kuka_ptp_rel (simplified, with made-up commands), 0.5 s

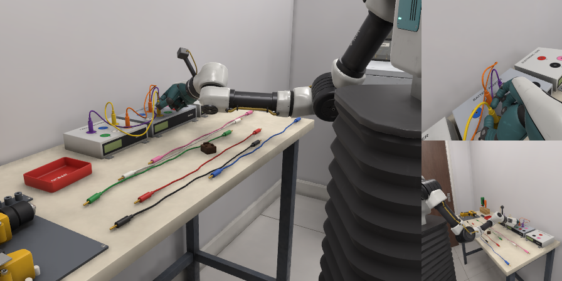R joints 13 25 81 -20 -45 119, 577 -495 72, 80 6 -59, 8 -100 1, 7, tips 19 30 107, 19 60 108, 6 45 63, -10 43 56, -22 42 51. Torso joints 362. Base. Camera 364 706 390, 4 -94 -33, -100 -4 -1

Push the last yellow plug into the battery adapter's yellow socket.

PTP_REL {A1 0.43, A2 0.16, A3 0.76, A4 0.66, A5 -0.76, A6 -0.34}
GRIP(5.1)
SET_thumb({thumb_x -1.3, thumb_y 2.5, thumb_z -1.0})
SET_index({index_x -1.0, index_y 1.3, index_z 0.0})
SET_middle({middle_x 0.0, middle_y -0.3, middle_z 9.4})
SET_ring({ring_x 0.3, ring_y -2.9, ring_z 8.1})
SET_little({little_x 0.3, little_y -2.0, little_z 4.8})
